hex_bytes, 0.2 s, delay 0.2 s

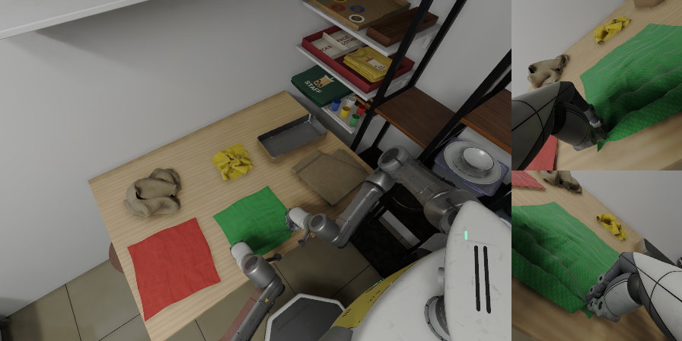R 167 1069 442, -2 100 3, -58 -3 82, 0, tips 17 41 134, 26 51 135, 6 54 136, -11 52 131. L -29 1068 310, 0 100 0, 58 1 -81, 0, tips 17 -43 134, 25 -50 134, 9 -55 137, -11 -52 132. Base. Camera 1087, 1 83 56, 100 -2 0

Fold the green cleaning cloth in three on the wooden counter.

800817802800800800FFF800800800800800800800800800800800800800800800800800800FFF800800800800800800800800800800800800800800800
